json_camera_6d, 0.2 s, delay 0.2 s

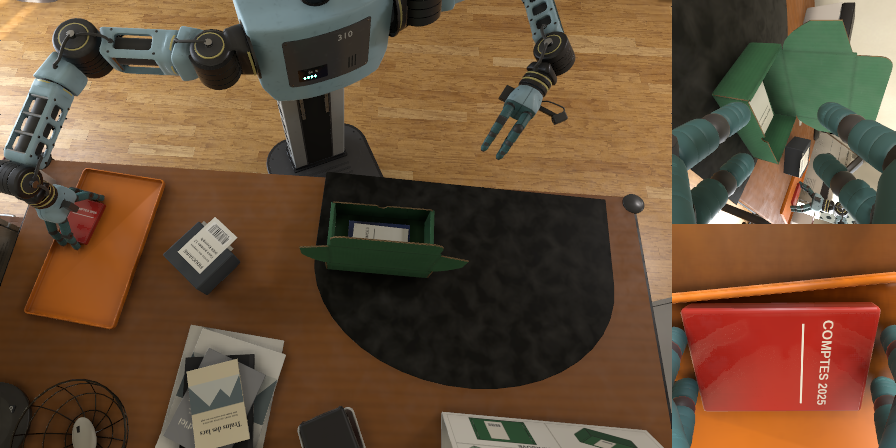R -631 -12 1038, 2 35 94, 26 -91 33, 112, tips 18 -66 131, 19 66 131, -19 66 131, -19 -66 131. L 340 -164 893, -52 85 10, -23 -2 -97, 39, tips 19 28 131, 19 -28 131, -19 -28 131, -19 28 131. Base. Camera 980, -2 -34 -94
{"right": {"position": [-0.631, -0.012, 1.038], "rotation": [-0.966, -0.238, 0.105, 0.260, -0.908, 0.330], "gripper": 0.112, "thumb": [0.018, -0.066, 0.131], "index": [0.019, 0.066, 0.131], "middle": [-0.019, 0.066, 0.131], "ring": [-0.019, -0.066, 0.131]}, "left": {"position": [0.340, -0.164, 0.893], "rotation": [0.826, 0.526, -0.205, -0.228, -0.022, -0.973], "gripper": 0.039, "thumb": [0.019, 0.028, 0.131], "index": [0.019, -0.028, 0.131], "middle": [-0.019, -0.028, 0.131], "ring": [-0.019, 0.028, 0.131]}, "base": [0.000, 0.000, 0.000]}

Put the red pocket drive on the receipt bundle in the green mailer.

{"right": {"position": [-0.631, -0.012, 1.038], "rotation": [-0.966, -0.238, 0.105, 0.260, -0.908, 0.330], "gripper": 0.090, "thumb": [0.018, -0.047, 0.134], "index": [0.019, 0.038, 0.135], "middle": [-0.019, 0.039, 0.135], "ring": [-0.019, -0.040, 0.136]}, "left": {"position": [0.340, -0.165, 0.893], "rotation": [0.826, 0.526, -0.204, -0.226, -0.022, -0.974], "gripper": 0.039, "thumb": [0.019, 0.028, 0.131], "index": [0.019, -0.028, 0.131], "middle": [-0.019, -0.028, 0.131], "ring": [-0.019, 0.028, 0.131]}, "base": [0.000, 0.000, 0.000]}
